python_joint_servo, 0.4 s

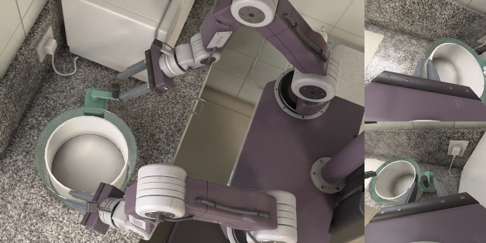R joints -5 38 134 153 41 5, 499 -72 242, 65 35 -67, 48 -88 0, 50. L joints 18 52 131 156 51 5, 504 247 180, 74 -9 -67, -4 -100 9, 13. Torso joints 872. Camera 278 540 1580, 3 -40 -92, -93 -35 12
right.servo_j([-0.084, 0.663, 2.341, 2.664, 0.708, 0.084])
right.gripper.move(0.050)
left.servo_j([0.319, 0.907, 2.294, 2.721, 0.890, 0.091])
left.gripper.move(0.013)
torso.move(0.872)

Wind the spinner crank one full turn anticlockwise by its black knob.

right.servo_j([-0.125, 0.783, 2.225, 2.717, 0.715, 0.079])
right.gripper.move(0.031)
left.servo_j([0.293, 0.960, 2.221, 2.744, 0.871, 0.106])
left.gripper.move(0.005)
